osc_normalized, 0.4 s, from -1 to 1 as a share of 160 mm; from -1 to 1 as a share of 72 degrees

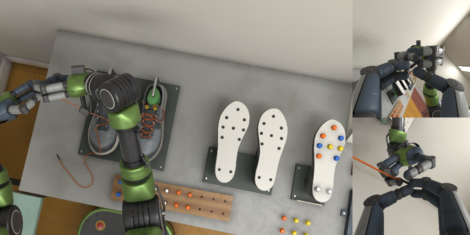R 622 191 493, -25 97 -6, -58 -10 81, 0, tips 0 -4 128, 12 5 131, -12 5 130. L 617 176 468, 49 -86 12, -63 -25 74, 5, tips 0 12 129, 12 -10 130, -12 -10 130. Base. Camera 489 -206 1452, 13 4 -99, 19 -98 -1

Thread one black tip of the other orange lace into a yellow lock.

[-0.002, -0.002, 0.001, 0.000, 0.000, 0.000, 1.00, 0.000, 0.000, 0.000, 0.000, 0.000, 0.000, 0.000, 0.000, 0.000, 0.002, 0.001, -0.001, 0.000, 0.000, 0.000, 1.00, 0.000, -0.041, -0.001, 0.000, 0.039, 0.001, 0.000, 0.039, 0.001, 0.000, 0.000, 0.000]
